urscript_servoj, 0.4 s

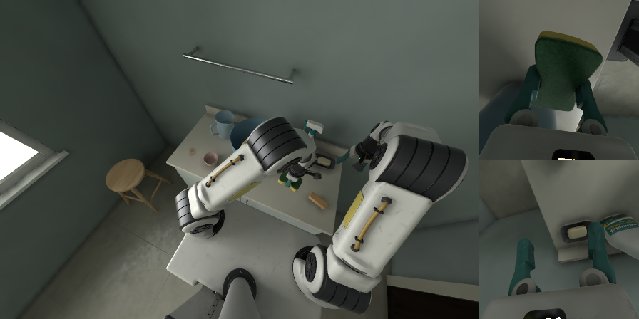R joints -6 32 -20 96 13 54 -19, 496 -253 1018, 0 0 -100, 0 100 0, 72. L joints -47 39 -12 108 13 34 107, 385 -60 914, 1 0 -100, -98 17 -1, 43. Torso joints 707. Camera 5 27 1595, 48 22 -85, 41 -91 0
servoj([-0.1030, 0.5645, -0.3458, 1.6685, 0.2273, 0.9492, -0.3261]) # right
rq_move(0) # right
servoj([-0.8216, 0.6789, -0.2145, 1.8817, 0.2305, 0.5891, 1.8598]) # left
rq_move(104) # left
set_torso([0.707])

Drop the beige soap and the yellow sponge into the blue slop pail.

servoj([-0.1033, 0.5645, -0.3458, 1.6686, 0.2272, 0.9479, -0.3257]) # right
servoj([-0.8772, 0.3726, -0.3158, 1.9813, 0.1262, 0.7842, 1.9160]) # left
rq_move(110) # left
